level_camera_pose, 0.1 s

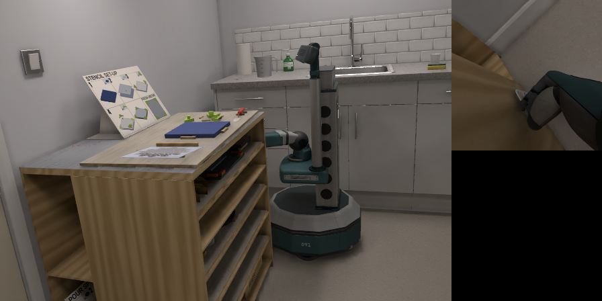R -155 1089 2031, -53 46 -71, -34 65 68, 0, tips 21 44 80, 17 48 124, 6 44 75. Base. Camera 1227, -3 28 96, 100 9 0
R461772758447546429466565568000t500500500i500500500m500500500 B500500500

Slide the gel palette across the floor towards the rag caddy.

R461773758448547429466566567000t501500500i498507502m499500500
